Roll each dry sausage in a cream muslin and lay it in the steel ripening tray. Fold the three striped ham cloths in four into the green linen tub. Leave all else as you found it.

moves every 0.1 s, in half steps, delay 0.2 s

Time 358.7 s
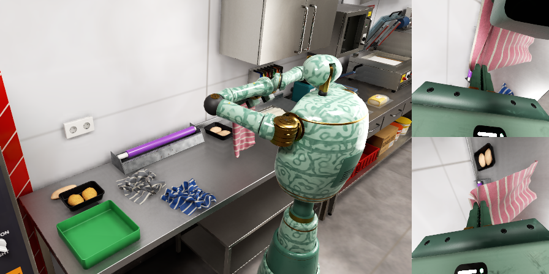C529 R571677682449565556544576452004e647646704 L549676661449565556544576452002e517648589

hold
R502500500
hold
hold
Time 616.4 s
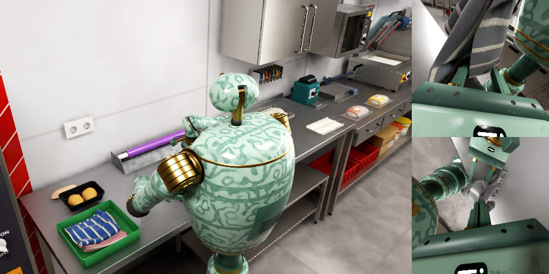C529 R495717572501600500444501583002e549683615 L494754566596526498501490401050e448713500

L500498500500500500490
L502498500500500500488
L502498500500500500487
hold
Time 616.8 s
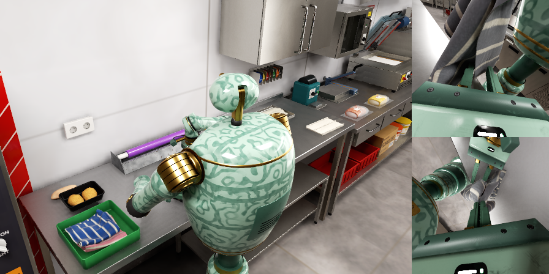C529 R495717572501600500444501583002e549683615 L494754566596526498501490401028e448713500

hold
hold
L500500498500500500493
hold
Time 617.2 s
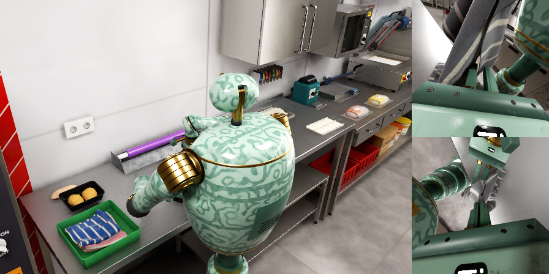C529 R495717572501600500444501583002e549683615 L494754566596526498501490401015e448713500

hold
L500500500
L500500500500500500495
hold
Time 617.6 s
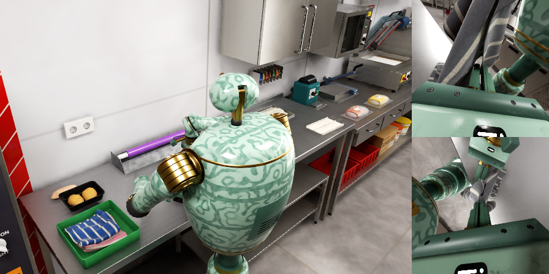C529 R495717572501600500444501583002e549683615 L494754566597526498501490401005e448713500

hold
hold
hold
hold
hold
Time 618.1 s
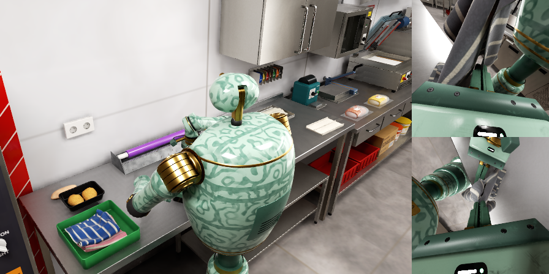C529 R495717572501600500444501583002e549683615 L494754566597526498501490401002e448713500

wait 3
R501488504499502506500 L499488504498496500500
R500476510496508511500 L498476508498490500500
R499470514493510513500 L498468510498488500500
R497468516493510513500 L500468510498486500500
R496468520495512515500 L501466515498486498500
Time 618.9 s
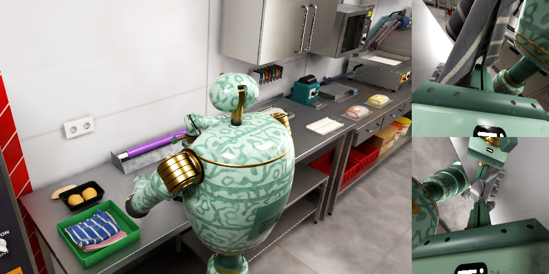C529 R495714573497600498446500584002e551683615 L494752567597526501504489401002e447713498

R495468522492512517500 L501466516496486497500
R497468522492512517500 L502466519496484499500
R499468524492514517500 L504466519496484499500
R498468528492514517500 L504466521498484500500
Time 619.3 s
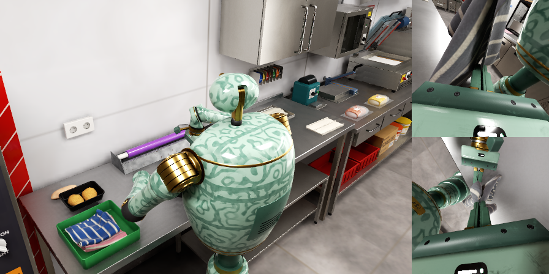C529 R494708577486599494453499588002e556683617 L494745569596526510514487402002e445713494

R498468530492514517500e533516501 L503464525498482500500
R497468532492514519500 L502464527496482499500
R498468536492516519500 L504466529495482497500
R500468541495514515500 L505464534493480496500
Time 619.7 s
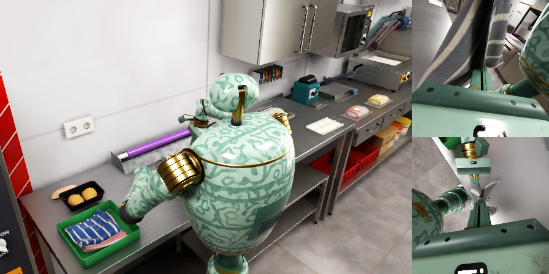C529 R494701582473596490462499593002e563685618 L494738574594526521525485404002e443713491

R503468546496514511500 L508462539491476494500
R505468554498514510500 L511460547489474494500
R505468562498514510500 L515460554487474493500
R508468567500514510500 L520458561487476493500
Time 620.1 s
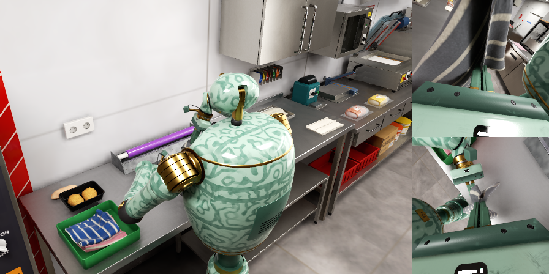C529 R494695591462592490472499596002e569686619 L495731581591525533538479410002e443713491

R508468569500514510500 L521458566486474491500
R508470571498514510500 L523460568486474491500
R506472571498514512500e517504497 L523464566488474491500
R503476566499516512500 L524470562487472493500
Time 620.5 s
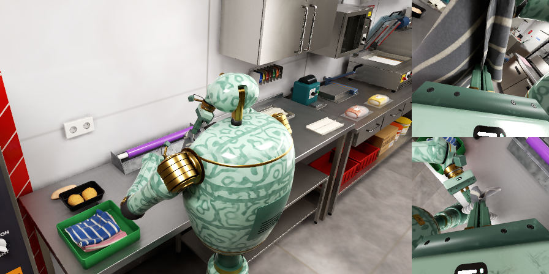C529 R495689602455589492481499598002e576684620 L498723592586524545550470419002e444711496

R500482557500516510500 L523478558485472493500
R496490548500516508500 L521488547486472491500
R491498541499516506500 L517498538486474491500
R489514534500516502500 L516508532486474489500
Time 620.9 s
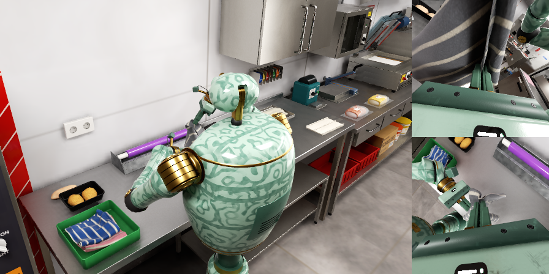C529 R496683618447585497492499600002e579685620 L504716607577525559564458436002e446709504

R488526530500516498500 L517518528486474487500
R491538523501516496500 L514526523487474485500
R493542513501516496500e493526486 L507530514487474485500
R492544498500514492500e488524487 L501534496489478485500
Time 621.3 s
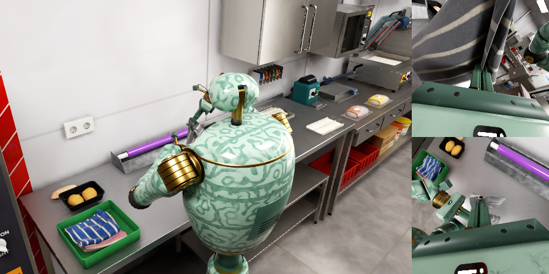C529 R494686626446584502503500600002e578687619 L507717615566525570570446453002e450709507

R488548481499512487500 L496534479491482486500
R478550461499510485500 L490536461491486486500
R468554446499508485500 L487538446491486486500
R463556435497508485500 L485542434493486486500
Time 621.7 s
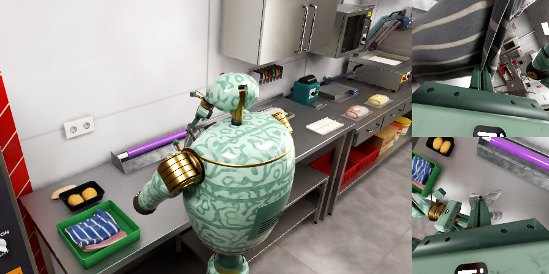C529 R492695627451587506513500599002e576692616 L508723615557525578570436469002e454714503

R459556430497508485500 L484542429493486484500
R461556431497508485500e447518479 L486540430493488484500
R466554436499508487500e450520475 L487536434491488486500
R472552441499508487500e456520474 L488534438493488486500
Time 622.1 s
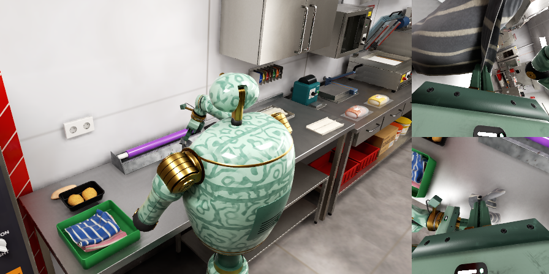C529 R486706616460591508518500598002e567694614 L505731604552524582566428479002e456721488

R475550444496506489500 L490534441493490484500
R475550442496504489500 L492532441493490484500
R477550442498504489500 L492530439495490485500
R479548443498504489500 L490530439495490485500
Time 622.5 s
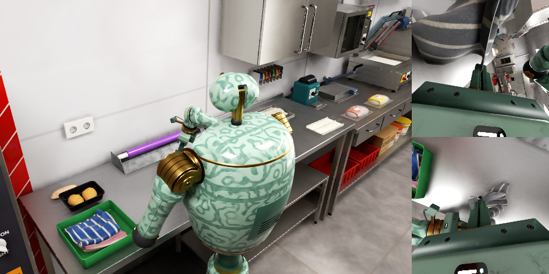C529 R478718602470595508524499597002e558698609 L502739590547523585558420489002e458725472

R479548443496506491500 L490530441495492485500
R479546444496506491500 L492528443495492485500
R481548445498504491500e467522462 L492528443495490487500
R482546447498504489500e469522461 L491528445495490487500
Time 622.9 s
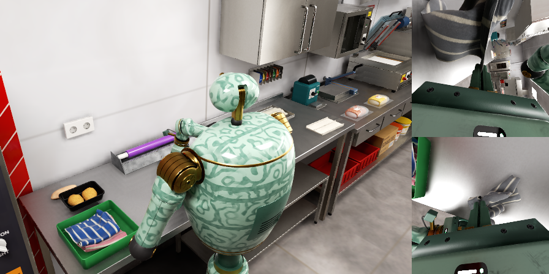C529 R473729590478597507527500596002e550702603 L500745577544521587550413496002e457724460

R484546448498504491500 L493526447495492485500
R482544449498504491500 L491528447495494485500
R484544452497504493500 L488526450497494485500
R490526469 L490516467498496489500
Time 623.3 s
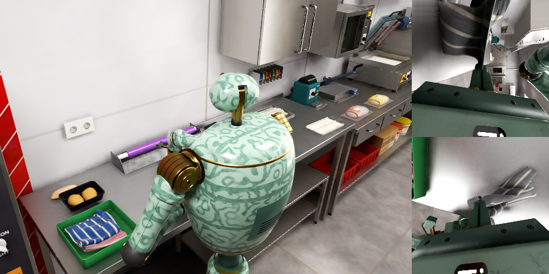C529 R470739579486599505530499595002e544706595 L498751566540520589541409502002e452720451

hold
R502498498 L504500499
R502500500500500500500
hold
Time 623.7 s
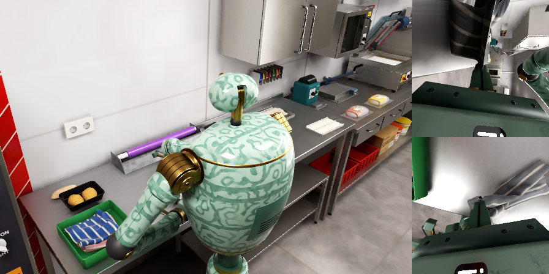C529 R467745572489599504531499595002e540708590 L496755559539519590533406505002e442714452

hold
R500498500
hold
hold
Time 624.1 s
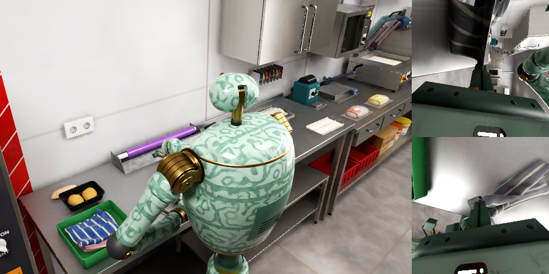C529 R467745572489599504531499595002e540708590 L497755559539519590534406505002e442714452

hold
hold
hold
hold
hold
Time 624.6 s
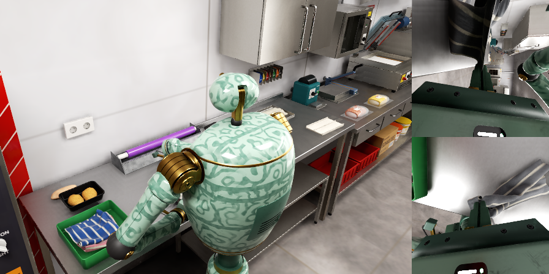C529 R467745572489599504531500595002e540708590 L497755559539519590534406505002e442714452

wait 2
R498504491 L500500490498500498500
R495510483500500498500 L500502482499498496500
R493516476498502498500 L498506473499498494500
R491518474498502498500 L498510471500498492500
R491520474498502498500 L498510473500498492500
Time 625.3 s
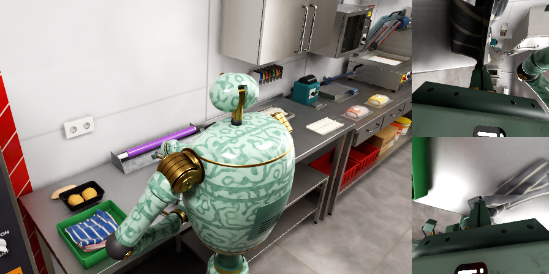C529 R467747570490599504531499595002e540708589 L497755556539519590532405506002e441714451

R493522474498502498500 L498512473500496492500
R493524474498502498500 L496514473498496491500
R491526474498502498500 L496516473498498491500
R491528476501502496500 L495518474498498489500
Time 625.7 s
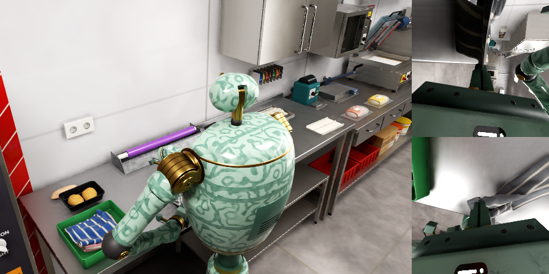C529 R465751565492600503533500595002e537709585 L496758551538517591526404507002e439711450

R490530480499502496500 L494520478498496489500
R490532481 L492520482500496490500
R491532484498502498500 L491522484500496492500
R491532486498502498500 L492524488500498492500
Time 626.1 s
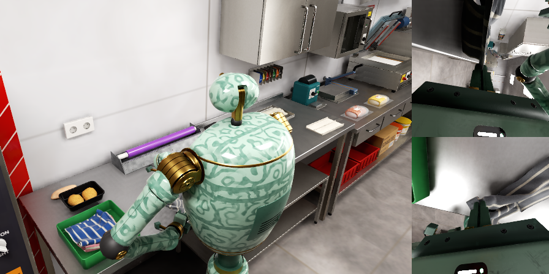C529 R463757560496600502534500594002e534710581 L495761546537515591519402509002e438710449

R490530490498500498500 L492524490500498490500
R489532492 L491526492500500490500
R491532492500500498500 L493526494500500490500
R493530492 L493526496500498490500
